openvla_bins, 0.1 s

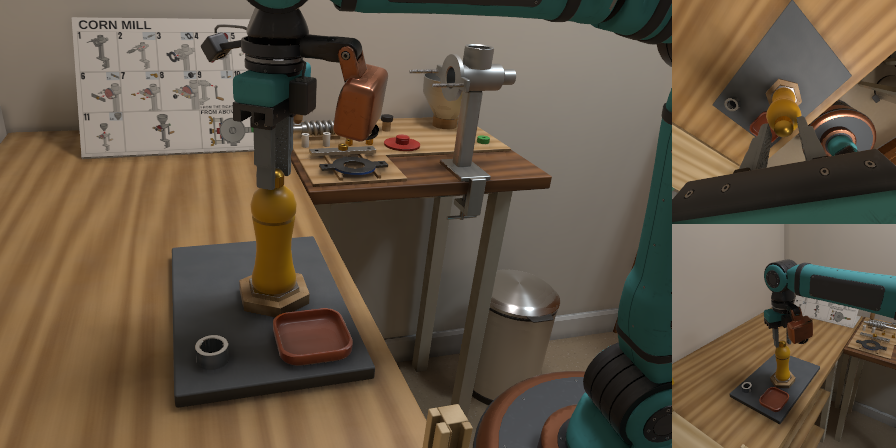R -73 -62 685, -5 89 45, 32 -41 85, 36. Camera 454, 4 -89 -45

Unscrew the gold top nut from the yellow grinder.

128 128 128 126 166 147 84
